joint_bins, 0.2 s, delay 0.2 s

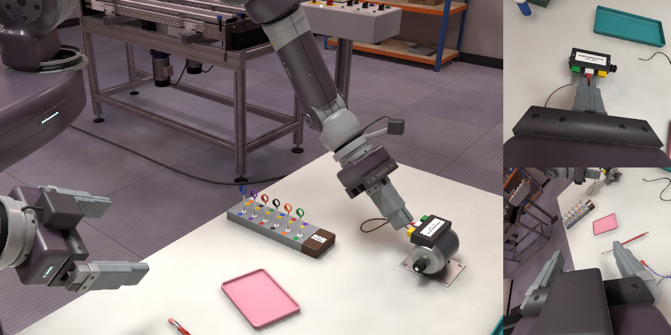R joints 16 28 40 124 -77 -61 11, 341 -71 1040, 32 80 -51, 76 -54 -36, 94. L joints 20 68 19 67 111 32 35, 648 285 914, 68 -28 -68, -37 -93 0, 3. Torso joints 837. Camera 660 -500 1397, -29 84 -46, 94 33 0

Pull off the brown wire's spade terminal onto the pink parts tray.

128 129 127 126 127 128 130 255 130 110 131 144 124 128 130 0 128
